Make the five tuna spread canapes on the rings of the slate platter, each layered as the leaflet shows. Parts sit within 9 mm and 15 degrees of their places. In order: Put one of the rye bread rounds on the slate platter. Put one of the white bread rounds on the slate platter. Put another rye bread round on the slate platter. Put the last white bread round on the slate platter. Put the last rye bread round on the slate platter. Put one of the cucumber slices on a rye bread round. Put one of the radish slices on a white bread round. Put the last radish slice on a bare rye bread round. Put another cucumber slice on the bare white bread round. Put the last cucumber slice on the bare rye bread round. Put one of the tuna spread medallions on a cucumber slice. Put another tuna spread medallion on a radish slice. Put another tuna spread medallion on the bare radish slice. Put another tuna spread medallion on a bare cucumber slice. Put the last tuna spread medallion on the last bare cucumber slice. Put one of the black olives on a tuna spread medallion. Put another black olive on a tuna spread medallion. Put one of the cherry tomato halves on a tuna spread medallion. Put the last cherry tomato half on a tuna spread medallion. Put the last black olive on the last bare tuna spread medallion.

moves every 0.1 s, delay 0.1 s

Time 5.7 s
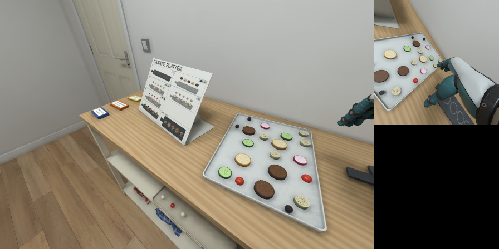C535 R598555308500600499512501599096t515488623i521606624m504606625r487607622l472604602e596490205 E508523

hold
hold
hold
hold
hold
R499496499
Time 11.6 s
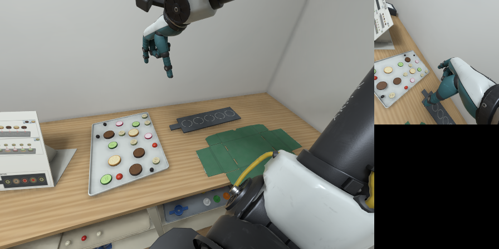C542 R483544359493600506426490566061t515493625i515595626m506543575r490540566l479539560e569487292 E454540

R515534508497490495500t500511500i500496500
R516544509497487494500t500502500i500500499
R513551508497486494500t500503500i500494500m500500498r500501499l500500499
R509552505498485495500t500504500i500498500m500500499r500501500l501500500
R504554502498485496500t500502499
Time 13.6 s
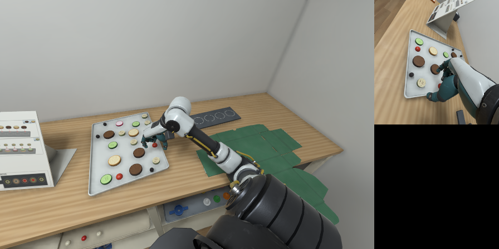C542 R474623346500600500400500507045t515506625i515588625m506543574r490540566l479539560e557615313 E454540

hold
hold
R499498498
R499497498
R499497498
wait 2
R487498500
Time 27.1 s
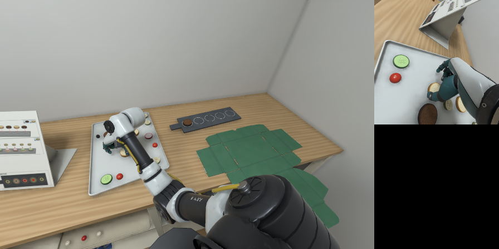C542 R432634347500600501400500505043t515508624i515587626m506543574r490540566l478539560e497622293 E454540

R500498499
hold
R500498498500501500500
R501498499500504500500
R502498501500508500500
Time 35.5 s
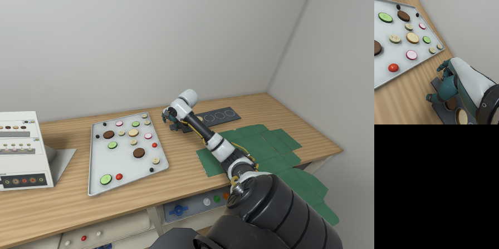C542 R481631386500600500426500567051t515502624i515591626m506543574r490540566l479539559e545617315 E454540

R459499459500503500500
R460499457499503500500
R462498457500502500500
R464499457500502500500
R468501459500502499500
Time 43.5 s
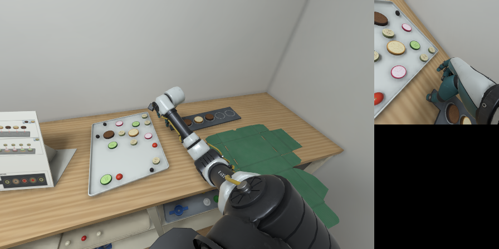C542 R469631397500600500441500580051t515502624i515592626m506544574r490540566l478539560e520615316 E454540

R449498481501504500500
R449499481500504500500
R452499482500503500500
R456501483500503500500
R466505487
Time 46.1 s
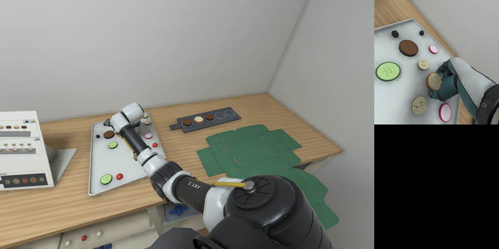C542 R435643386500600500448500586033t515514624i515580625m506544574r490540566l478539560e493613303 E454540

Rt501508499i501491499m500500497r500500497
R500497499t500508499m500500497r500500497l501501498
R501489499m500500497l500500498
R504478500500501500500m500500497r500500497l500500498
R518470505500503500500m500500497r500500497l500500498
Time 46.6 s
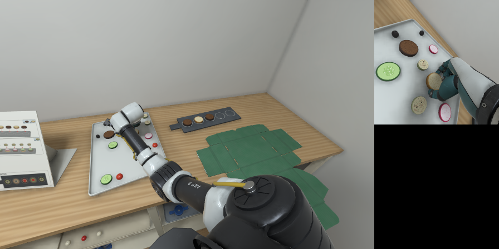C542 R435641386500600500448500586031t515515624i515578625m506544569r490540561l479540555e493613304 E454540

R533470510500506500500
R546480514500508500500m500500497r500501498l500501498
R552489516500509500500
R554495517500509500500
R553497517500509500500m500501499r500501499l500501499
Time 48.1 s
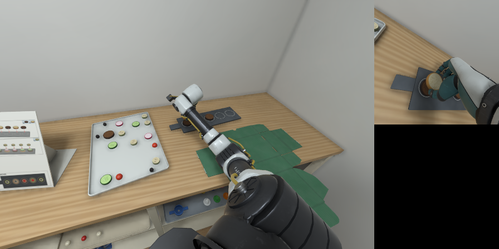C542 R512631413500600500493500600031t515516624i515578625m506545564r490542557l478542552e555606323 E454540

R554498517501510500500
R554498516500510500500
R554497517500510500500
R554498517500509500500
R553502516501509499500
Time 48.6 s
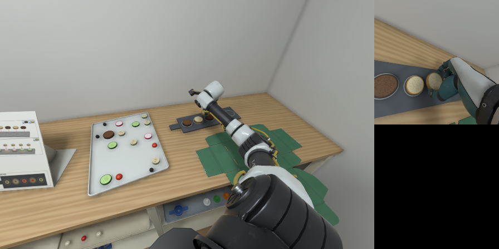C542 R537631423500600500509500600031t515516624i515578625m506545564r490542557l478542552e567596324 E454540

R549507514501509499500
R535514510500507500500
R521518505500504500500
R508517501
R502512499
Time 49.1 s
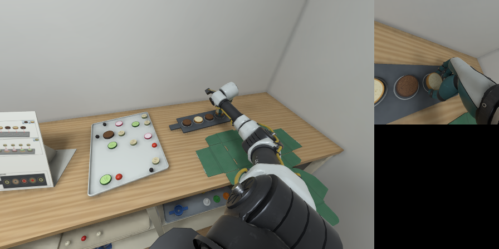C542 R558637430499600499522501598031t515516624i515578625m506545564r490542557l478542552e568593326 E454540

hold
hold
R500498498
hold
Rt501506500i500494500
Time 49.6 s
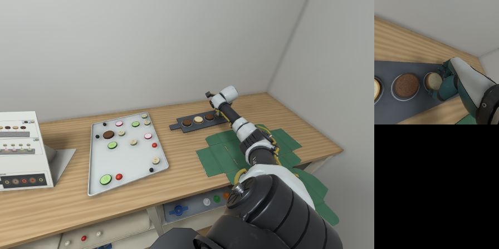C542 R559640430500600500522500598031t515516624i515578625m506545564r490542557l478542552e567594326 E454540

Rt500502500i500498500
Rt500499500i500501500
Rt500497500i500503500
R499497498t500495500i500505500
R499489498t500487500i500512500m500499505r500498503l500500502
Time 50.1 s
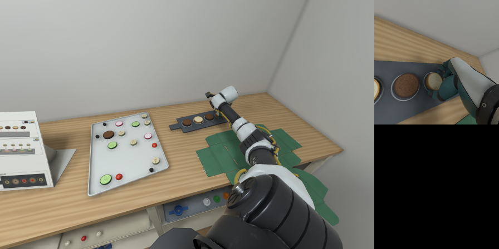C542 R559640430500600500522500598034t515514624i515580625m506545564r490542557l478542552e567594326 E454540

R496480497t500489500i500510500m500499507r500499506l501498505
R482475492501499501500t500493500i500506500m500499507r500499506l500499504
R466478487501497502500m500500505r500499503
R455485484501496503500m500500503r500500502l500500502
R450492483500495504500m500500502r500500502
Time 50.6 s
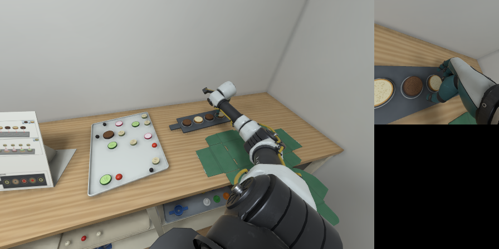C542 R551633428499600501520499598050t515502624i515591625m506543572r490540563l478540556e570592325 E454540

R447497482500495504500r500500503l501499503
R446498482500496504500m500500501
R447499482500496503500
R447499483500495503500
R447498483501495504500
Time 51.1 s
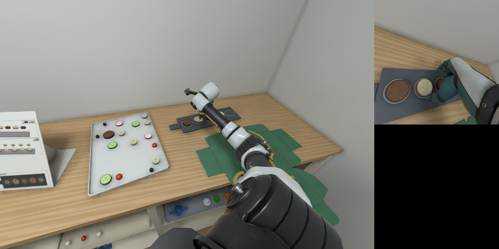C542 R522631418492600501512500599050t515502624i515591625m506543574r491540566l479539559e558604323 E454540

R447498483501496504500
R448498482500496504500
R448499482500495503500
R448498483500495503500
R448498483500495504500
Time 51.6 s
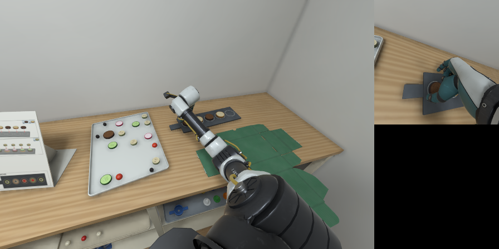C542 R494631409485599501503500600050t515502624i515591625m506543574r491540566l479539559e538613319 E454540

R447498483500495504500
R448499483500496504500
R448498482500496504500
R448498482500496503500
R447498482500495503500
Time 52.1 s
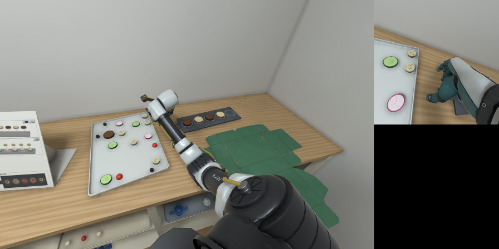C542 R470631401479598499496500600050t515502624i515591625m506543574r491540566l479539559e520616315 E454540

R448499483500495504500
R448498483500496504500
R448498483500496504500
R448498483500496504500
R448499483500495504500
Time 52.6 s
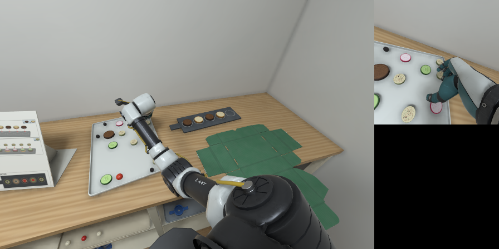C542 R442631392473596497488500599050t515502624i515591625m506543574r491540566l479539559e500614307 E454540

R447498482500495504500
R448498482500496503500
R450499483500496503500
R454501485500496503500
R466505488500497503500
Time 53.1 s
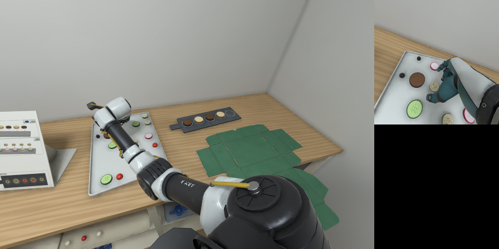C542 R415631384468595493480500598050t515502624i515591625m506543574r491540566l479539559e484606302 E454540

R478507491
R491505496
R497500498500500501500
hold
hold
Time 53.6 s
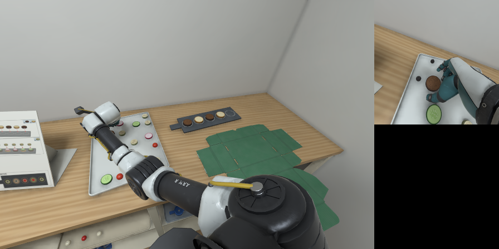C542 R404634380466594492477500597050t515502624i515591625m506543574r491540566l479539559e479602300 E454540

hold
hold
R501507500t500505500i500495500
R501515502
R500519502t500505500
R500515501t500505500i500495500
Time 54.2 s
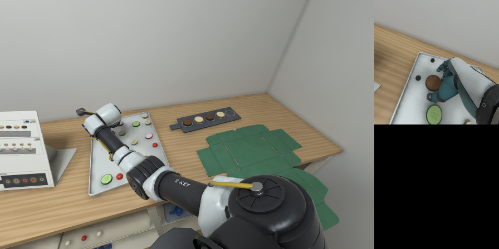C542 R404638381466594492477500597045t515505624i515588625m506543574r491540566l479539559e479602301 E454540

R500510499
R500505499t500504500i500495500
R500501498t500504500i500495500
Ri500495500
Rt500504500i500495500
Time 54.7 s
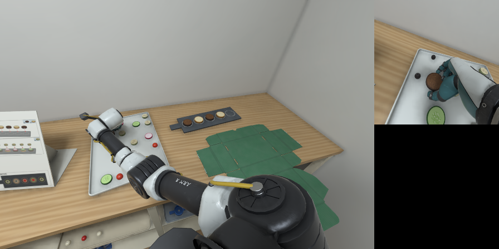C542 R404643382466594492477500597036t515510624i515580625m506543574r491540566l479539559e480602301 E454540

Rt500504500i500495500
Rt500504500i500495500
Rt500503500i500497500
Rt500507500i501493499m500500498r500501498l500500498
Rt500508500i501492499m500500497r500500497
Rt500509499i501491499m500500497l501500497
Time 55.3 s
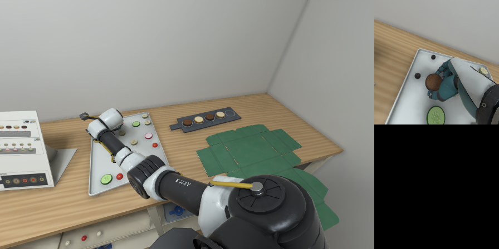C542 R404643382465594492477500597033t515512625i515576625m506543573r491540565l479539558e480602301 E454540

R500498499t500509499m500500497r500500497
R501489499m500500497r500500497l501500498
R504479500t500509499m500500497l500500498
R517471506501502500500m500500497r499500497l500500498
R533471513500504500500
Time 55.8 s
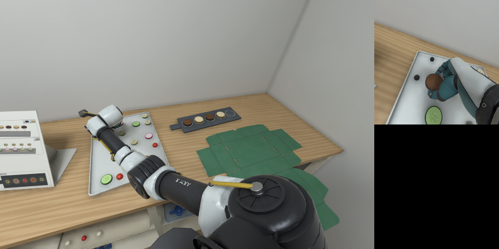C542 R407636383466594493479500598031t515513624i515576626m506543568r491540561l479540555e481603301 E454540

R546480518500505500500m500500497r500501497l500501498
R551489521500506500500
R553497521500507500500
R553497520500507500500m500501498r499501499l500501499
R554498519500506499500
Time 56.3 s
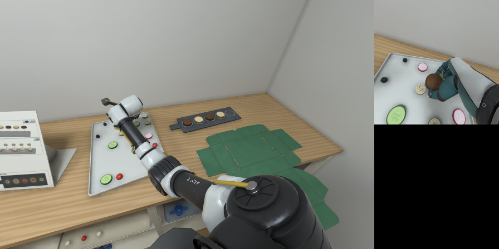C542 R433631394465593497490500599031t515514624i515576626m506544565r490541558l479541552e496611308 E454540

R553497519500506500500
R554498519500507500500r500501499
R554498519500507500500
R554498518500507500500
R554498517500506500500
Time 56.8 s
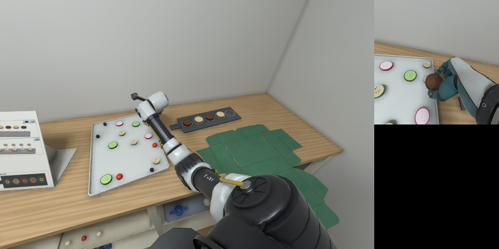C542 R461631405464593501502500600032t515514624i515576626m506545563r490542557l478541552e516615315 E454540

R555498517500506499500
R556498517500507499500
R555498516500507500500
R555498516500507500500
R555497515500507500500
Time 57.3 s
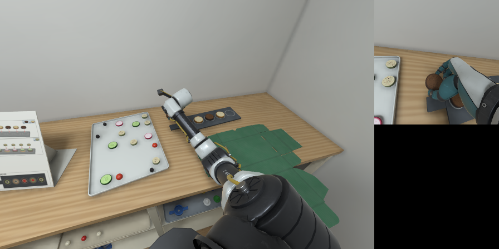C542 R487631414465594505513500599032t515514624i515576626m506545563r490542557l478541552e535613320 E454540

R555498514500507500500
R556498513500507500500
R556498513500506500500
R556497513500506500500
R555497512500507500500
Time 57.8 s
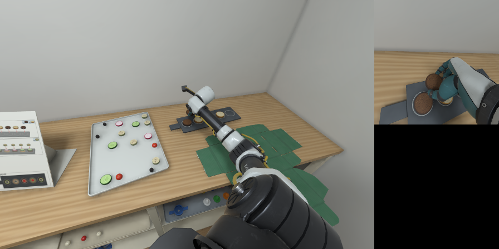C542 R518631424466594509525500597032t515514624i515576626m506545563r490542557l478541552e563601323 E454540

R556497512501507500500
R556498511501507500500
R557498511500507500500
R557498510500507500500
R557497509500507499500
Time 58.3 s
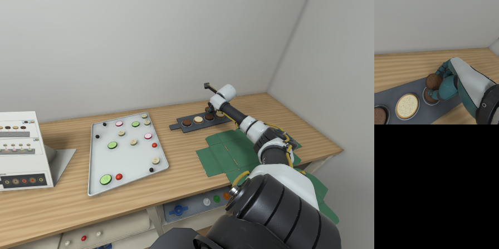C542 R547631431467593513537500593032t515514624i515576626m506545563r490542557l478541552e578587323 E454540

R557498509500507499500
R555502508500506500500
R551507506501506500500
R537513504501505499500
R522518501500503499500
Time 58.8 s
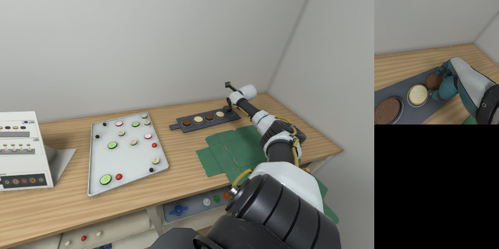C542 R575634437469593517547500588032t515514624i515576626m506545563r490542557l478541552e577584325 E454540

R508517499
R501512497
R498505497
hold
hold
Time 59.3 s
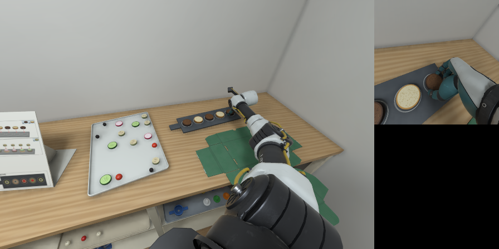C542 R577641437469594517548500588032t515514624i515576626m506545563r490542557l478541552e573588326 E454540

hold
hold
hold
R498497496
R498497495
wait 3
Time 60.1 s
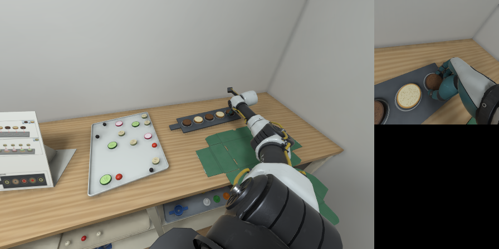C542 R577641437469594517548500588032t515514624i515576626m506545563r490542557l478541552e574588325 E454540

Rr500501500
Rt500504500i500497500m500500501
Rt500496502i499509502m500500503r500500501
Rt500483501i500522500m500499507r500498503l500500501
Rt500476499i500526498m500499509r500498506l501499504
Ri501517497m500499507l501498506
Rt500489497i501509497m500500504
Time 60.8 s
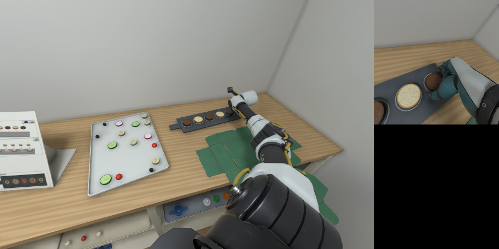C542 R577640437469594517548500588056t515499626i515596626m506543570r490541560l478541553e574588325 E454540

Ri500504499r500500502l500499504
Rr500500502l500500502
Rt500499500r500500502
R499495497t500513502i500487502r500500502
R499487497t500517500i500488502
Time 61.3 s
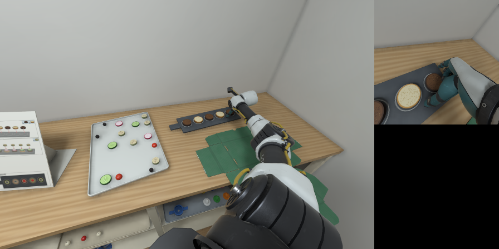C542 R577641437469594517548500588072t515488623i515605624m506543574r490540565l479539559e574588325 E454540

R495479496500499500500t500515499i500486499
R481475493500496499500t500509493i500489490
R464478490499493498500t500510486i500488485
R452485487498490497500t501510491i500493494
R447492486498489497500t500506498i500496500m500500499r500500498l500500499
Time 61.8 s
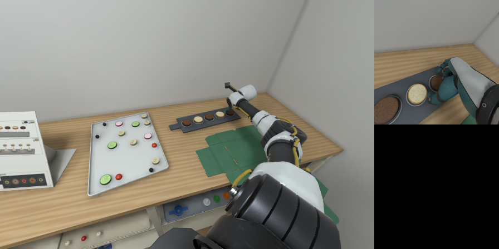C542 R566632435470594514542500591036t516511615i515581614m506543574r490540566l479539559e580582323 E454540

R446497486499488497500t500502494i501497494m500500501r500499500l500499500
R446498487499488497500t499501496i500499498m500501500r499500500
R446498487499488496500t500504495i500498498m500500498r500500499l500500499
R446498487499488496500t500499501i500501500m499500500r500500501l500501500
R445498487499488496500t500501501i500497498m500500499r500500499l500500499
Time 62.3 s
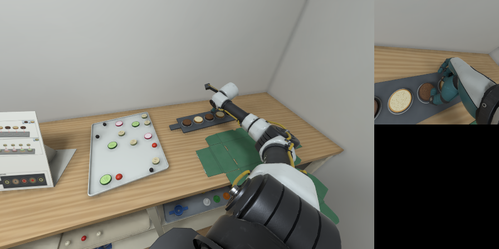C542 R539631428475597506521499598029t515517609i515578613m506544573r490540565l478539559e573592324 E454540

R445498487499489497500t500498501i500502500m500500501r500500501l500500501
R445498487499489497500t500502499i500499500m501500499r500501499l501500500
R446499488500488496500t500498500i500501500m500500501r500500501l501500501
R447499488500488496500t500501500i500498499m500500499r500500499l501500499
R446499487500489496500t500504500i501495498m500500497r500500497l500500497
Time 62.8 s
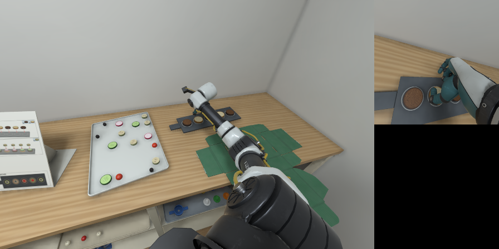C542 R511631421481598500500500600030t515516610i516578611m506544573r490540565l479539559e551605325 E454540

R446498487500489496500
R446498487500488496500t500504499m500500497r500500497l501500497
R447498487501488497500t501504496i501498496m500500497r500500497l501501498
R446498487501489497500t500495498i499505498m500500504r500501503l500500502
R447498487501489496500i499506499
